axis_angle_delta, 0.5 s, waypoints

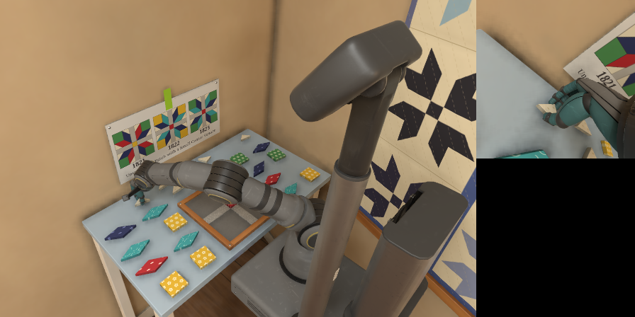R 605 201 836, 0 0 -100, 99 -17 0, 17, tips 13 24 104, 18 53 105, 3 54 106. Base. Camera -220 557 1691, 55 -55 -63, -70 -72 1

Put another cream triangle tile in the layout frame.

position: -0.5 -0.2 2.8; rotation: -0.02 0.01 1.00 3.2; gripper: 0.2; thumb: 0.1 0.8 -0.2; index: 0.0 -0.5 -0.1; middle: 0.0 -0.4 -0.2
base: 0.0 0.0 0.0
